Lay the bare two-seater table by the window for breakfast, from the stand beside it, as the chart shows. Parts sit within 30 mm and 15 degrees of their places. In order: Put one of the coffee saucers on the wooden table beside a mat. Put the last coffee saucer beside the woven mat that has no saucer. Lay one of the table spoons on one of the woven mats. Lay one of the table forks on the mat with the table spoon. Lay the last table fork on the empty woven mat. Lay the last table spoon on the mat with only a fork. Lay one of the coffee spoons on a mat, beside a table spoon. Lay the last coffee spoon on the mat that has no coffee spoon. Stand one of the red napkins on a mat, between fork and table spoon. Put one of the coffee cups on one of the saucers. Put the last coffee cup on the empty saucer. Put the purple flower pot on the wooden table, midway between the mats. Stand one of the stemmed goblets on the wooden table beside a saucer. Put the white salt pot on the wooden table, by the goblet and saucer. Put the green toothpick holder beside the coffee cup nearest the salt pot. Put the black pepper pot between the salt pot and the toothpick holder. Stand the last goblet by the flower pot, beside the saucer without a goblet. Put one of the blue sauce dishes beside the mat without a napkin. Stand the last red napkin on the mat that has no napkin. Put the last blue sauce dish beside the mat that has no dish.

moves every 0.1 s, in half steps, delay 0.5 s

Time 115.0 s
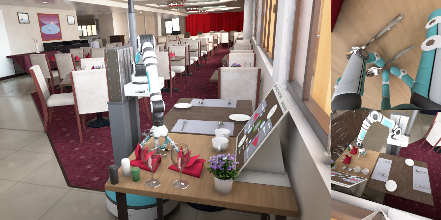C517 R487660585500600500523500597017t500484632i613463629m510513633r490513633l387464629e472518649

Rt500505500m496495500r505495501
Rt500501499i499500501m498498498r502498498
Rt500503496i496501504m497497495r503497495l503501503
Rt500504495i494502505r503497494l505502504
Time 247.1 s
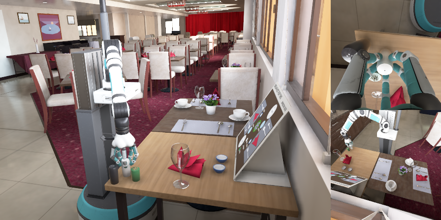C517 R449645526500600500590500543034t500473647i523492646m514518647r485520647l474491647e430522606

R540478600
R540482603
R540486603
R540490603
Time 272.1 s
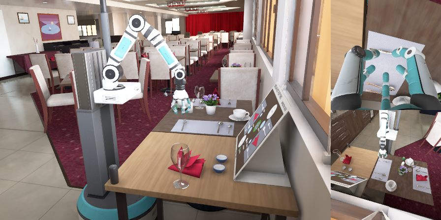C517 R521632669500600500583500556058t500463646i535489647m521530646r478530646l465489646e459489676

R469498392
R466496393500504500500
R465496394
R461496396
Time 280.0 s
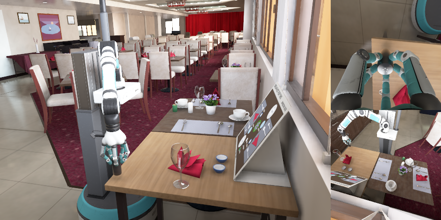C517 R442636522500600500591500542035t500473646i524492646m514519646r486520646l475492646e426519607

R538494606501526498500
R536496607500526500500
R536496607500526500500
R536496604503526500500
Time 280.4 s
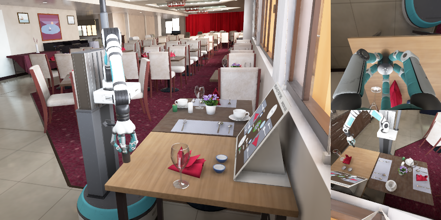C517 R450634544499600500596501527034t500473646i524492646m514519646r486520646l475492646e430504619

R536498604503526500500
R536498604501526498500
R535498606500526500500
R535498606500526500500
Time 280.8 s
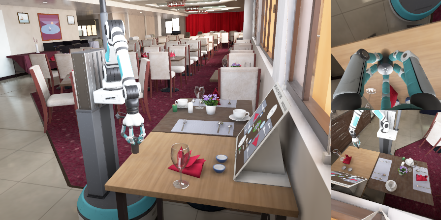C517 R458634565499600499600501510034t500473646i524492646m514519646r486520646l475492646e432497628

R538498606501526498500
R536498604501526498500
R536498604503526500500
R537498603501526498500
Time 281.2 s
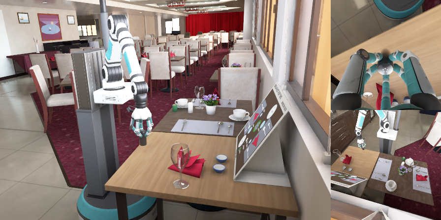C517 R467634590499600499599501487034t500473646i524492646m514519646r486520646l475492646e436489642

R537498603501526498500
R536498604501524498500
R536498604503526500500
R537498603503526500500
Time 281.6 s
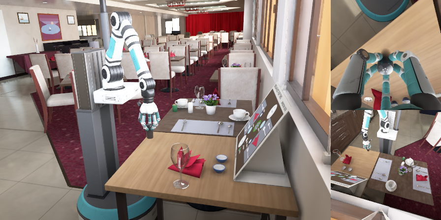C517 R475634613499600499595500468034t500473646i524492646m514519646r486520646l475492646e439485653

R537498603501526498500l514505493
R539498604501526498500
R539498604501526498500
R537498603501526498500
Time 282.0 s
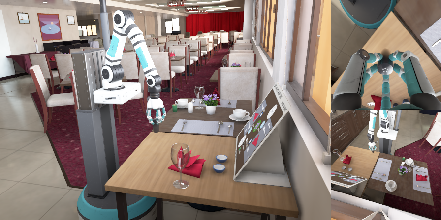C517 R482634633499600499588500453034t500473646i524492646m514519646r486520646l475492646e440483661

R537496603504526498500
R537496603504526498500
R539498604503526500500
R539500604503526500500
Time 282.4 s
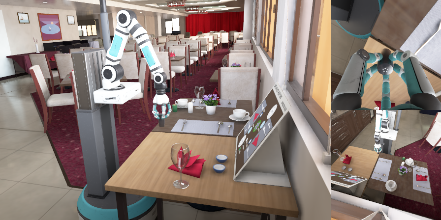C517 R491634655499600499577500436034t500473646i524492646m514519646r486520646l475493646e443482670

R539498604501526498500
R537496603501526498500
R537498603503526500500
R540498603503526500500
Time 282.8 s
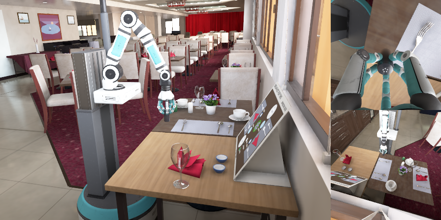C517 R499634678500600499563500422034t500473646i524492646m514519646r486520646l475493646e447483679

R539498604503526500500
R539498604501526498500
R537500603501526498500
R537502603503524500500
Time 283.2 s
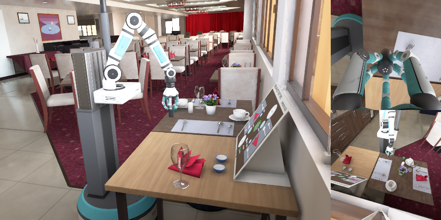C517 R507634701500600499547499411034t500473646i524492646m514519646r486520646l475493646e452485689

R537506603503522500500
R536508602501518498500
R532510593501512498500
R528514582501508498500
